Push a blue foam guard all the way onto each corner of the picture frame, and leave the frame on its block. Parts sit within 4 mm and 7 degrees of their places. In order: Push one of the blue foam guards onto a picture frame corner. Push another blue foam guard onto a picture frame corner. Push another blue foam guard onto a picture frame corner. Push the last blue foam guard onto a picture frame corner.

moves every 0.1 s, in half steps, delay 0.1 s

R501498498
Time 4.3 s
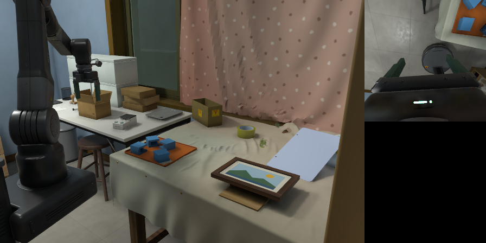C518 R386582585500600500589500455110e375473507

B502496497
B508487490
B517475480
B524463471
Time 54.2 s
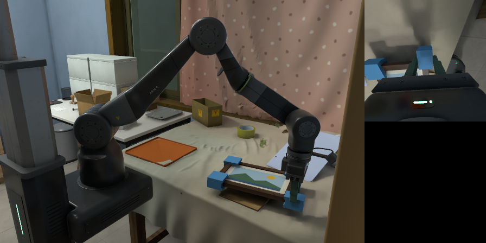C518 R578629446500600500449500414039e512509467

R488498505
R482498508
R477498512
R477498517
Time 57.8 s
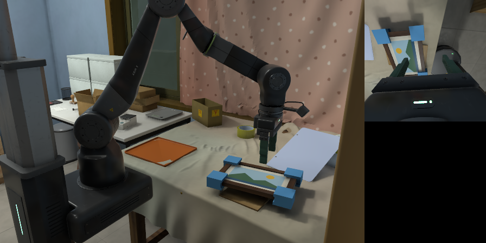C518 R557597453500600500449500414090e484484471

hold
hold
hold
hold
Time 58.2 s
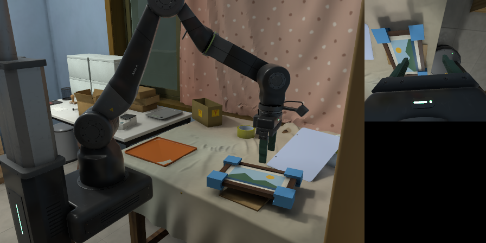C518 R557597453500600500449500414090e484484471

hold
hold
hold
hold
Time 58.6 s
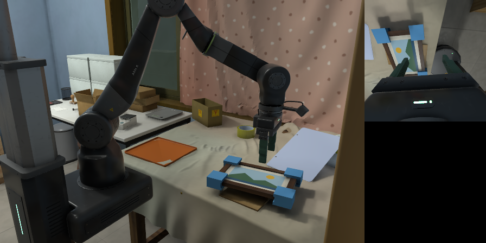C518 R557597453500600500449500414090e484484471

hold
hold
hold
hold
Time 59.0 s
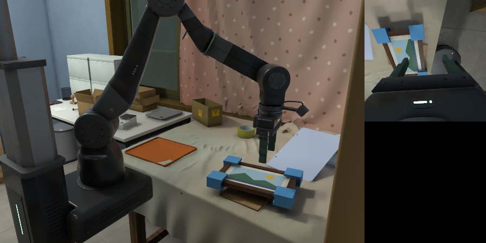C518 R557597453500600500449500414090e484484471

done
